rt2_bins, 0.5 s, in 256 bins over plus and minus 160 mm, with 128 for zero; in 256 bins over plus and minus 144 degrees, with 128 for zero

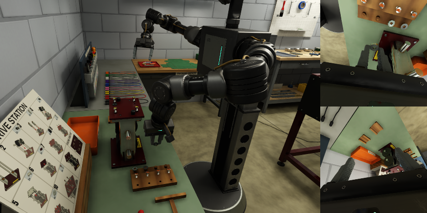R 454 -333 1123, 25 40 -88, -85 53 0, 100. L 497 287 901, 0 -34 -94, 100 -1 0, 21. Camera 667 950 1394, -24 -87 -43, -97 24 4

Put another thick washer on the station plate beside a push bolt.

0 128 128 128 128 128 128 24 139 78 214 128 128 128 232
